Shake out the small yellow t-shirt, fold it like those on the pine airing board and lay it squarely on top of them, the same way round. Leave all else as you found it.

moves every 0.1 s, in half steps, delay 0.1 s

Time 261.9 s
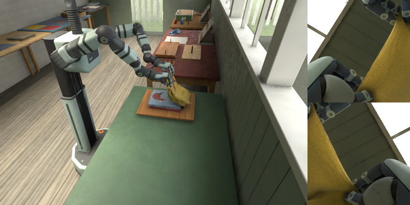C535 R518651512553584488585449515001t514529604i518544606m504543607r489540604e435564491 L523651547553584488426553542002t513473604i518458605m503459607r489461603e461592627

R458532504497500494500 L460530506499500494500
R460530504497500494500 L460530506497500494500
R462530506499500494500 L462530506497500494500
R464528506499500494500 L464528506499500494500
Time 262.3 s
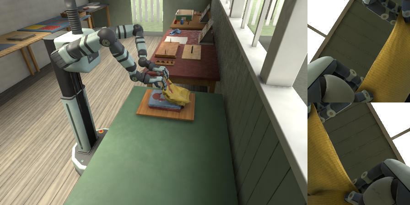C535 R510657514556582487582445516001t514529604i518544606m504543607r489540604e436568492 L515658549556582487428556542002t513473604i518458605m503459607r489461603e461595628

R466528503500500496500 L466528503499500494500e508508477
R468526503500500496500 L468526503499500494500e507508471
R470524503499500494500 L468524505499500494500e510504465
R472522505 L472520505
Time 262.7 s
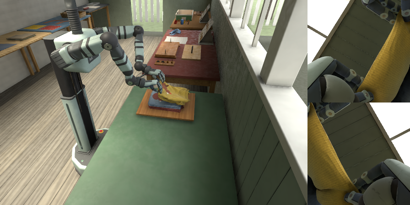C535 R503664515559579487580443516001t514529604i518544606m504543607r489540604e438572492 L508664550559579487431559542002t513473604i518458605m503459607r489461603e463596623

R474520503500500496500 L474520503498500496500
R478518502500500496500 L476518502498500496500
R478518502498500496500 L478516502500500496500
R482514502 L480514504500500496500e506512461
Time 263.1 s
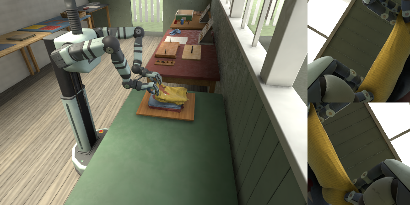C535 R498668515562578487579440516001t514529604i518544606m504543607r489540604e440577492 L503668550561578486432561541002t513473604i518458605m503459607r489461603e464595614

R484512502500500498500 L482512504500500496500
R490506501
hold
hold
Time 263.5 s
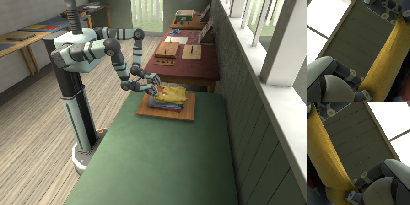C535 R496670516563577486578440517001t514529604i518544606m504543607r489540604e440580492 L501670551563577486433562541002t513473604i518458605m503459607r489461603e465597606

hold
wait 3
Le499486486
Le497470468
Le496460460
